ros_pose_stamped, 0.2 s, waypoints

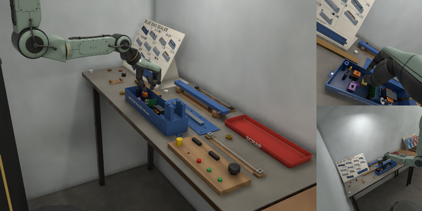R 534 15 87, 7 5 -100, 98 -18 6, 5, tips 20 38 149, 21 72 150, 8 52 89, -13 49 80. Base. Camera -225 -1154 671, 51 74 -43, 83 -56 2
pose: {position: {x: 0.5345, y: 0.0153, z: 0.0872}, orientation: {x: 0.766, y: 0.642, z: 0.045, w: 0.002}}
gripper: {position: 0.0051}
thumb: {thumb_x: 0.0200, thumb_y: 0.0377, thumb_z: 0.1485}
index: {index_x: 0.0214, index_y: 0.0716, index_z: 0.1498}
middle: {middle_x: 0.0076, middle_y: 0.0523, middle_z: 0.0894}
ring: {ring_x: -0.0134, ring_y: 0.0485, ring_z: 0.0797}
base: {forward: 0.0000, left: 0.0000, turn_left: 0.000}

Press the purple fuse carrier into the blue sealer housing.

pose: {position: {x: 0.5301, y: 0.0159, z: 0.0852}, orientation: {x: 0.765, y: 0.642, z: 0.043, w: -0.001}}
gripper: {position: 0.0042}
thumb: {thumb_x: 0.0199, thumb_y: 0.0391, thumb_z: 0.1489}
index: {index_x: 0.0214, index_y: 0.0736, index_z: 0.1498}
middle: {middle_x: 0.0077, middle_y: 0.0523, middle_z: 0.0904}
ring: {ring_x: -0.0133, ring_y: 0.0475, ring_z: 0.0797}
